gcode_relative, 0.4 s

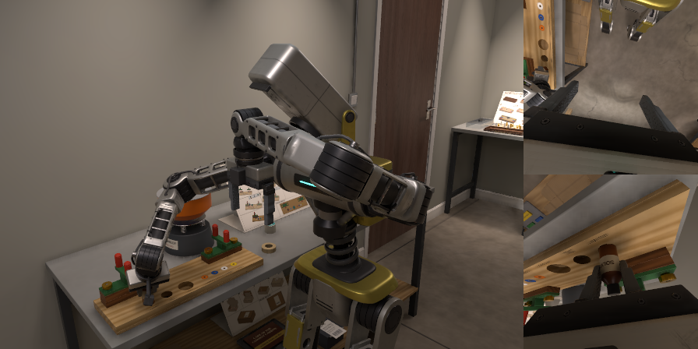R 404 -383 74, -16 -57 -81, 97 -26 -1, 32. L 276 -37 391, 0 0 -100, 0 100 0, 110. Base. Camera 841 655 773, -62 -72 -31, -75 66 -3

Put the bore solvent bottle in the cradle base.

T1 G91 G1 X-0.1 Y-0.3 Z-4.2 A0.0 B0.0 C0.0 S22.3
